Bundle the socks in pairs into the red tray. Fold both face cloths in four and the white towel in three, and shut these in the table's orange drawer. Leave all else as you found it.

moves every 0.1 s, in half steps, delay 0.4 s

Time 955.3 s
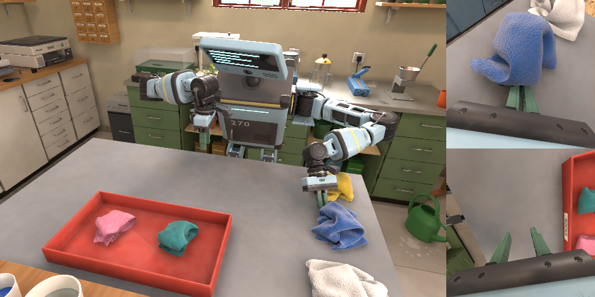C530 R486622463500600500478500402041e431586513 L591665425510574433401499484007e656610489

hold
hold
hold
hold
hold
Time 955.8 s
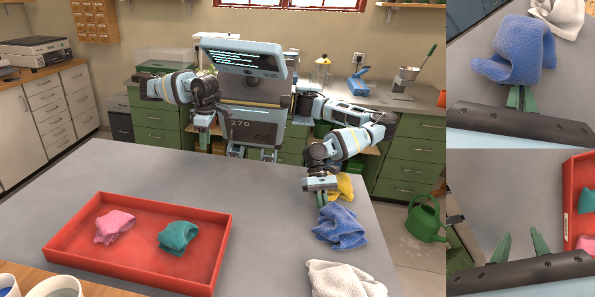C530 R486622463500600500478500402041e431586513 L591665425510574433401499484007e656610489

hold
hold
hold
hold
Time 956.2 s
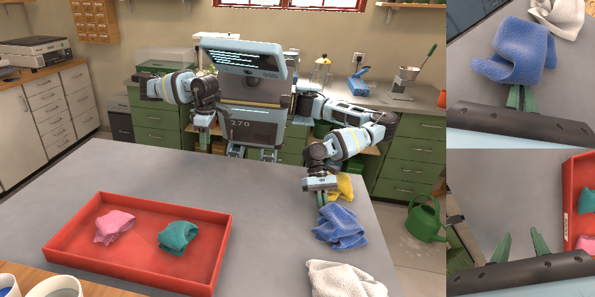C530 R486622463500600500478500402041e431586513 L591665425510574433401499484007e656610489

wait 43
R500500500498500492500 L497488505504502499500
R498500500497500486500 L490472512508504500500
R496500501497500482500 L481456516509506502500
R496500501495500483500 L477452519511508504495
R496502501494500481500 L477446517511508504500
R496500501496500478500 L477444517509508504500
R494500501495500476500 L474440513509508506500e498468502
